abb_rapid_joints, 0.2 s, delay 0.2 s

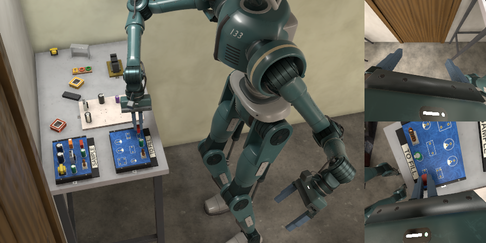R joints 73 31 -100 97 -105 55 -8, 443 -44 883, 7 31 -95, 97 -23 0, 10. L joints -35 16 84 117 -96 90 -66, 174 559 1016, 75 -2 -66, -24 -94 -23, 110. Torso joints 479. Base. Camera 760 1230 2300, -25 -64 -73, -93 36 0
T_ROB_R: MoveAbsJ [73.0,31.0,-100.1,97.3,-104.9,55.0,-7.9], vmax, fine, tool0;
T_ROB_R: g_MoveTo 10.2;
T_ROB_L: MoveAbsJ [-34.7,15.9,84.1,117.4,-96.4,90.2,-65.7], vmax, fine, tool0;
T_ROB_L: g_MoveTo 110.0;
Set_torso [479.4];
Set_base [0.0,0.0,0.0];

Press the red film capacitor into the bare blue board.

T_ROB_R: MoveAbsJ [72.3,28.8,-100.1,93.8,-102.4,54.7,-15.8], vmax, fine, tool0;
T_ROB_R: g_MoveTo 0.0;
Set_base [0.0,0.1,0.0];
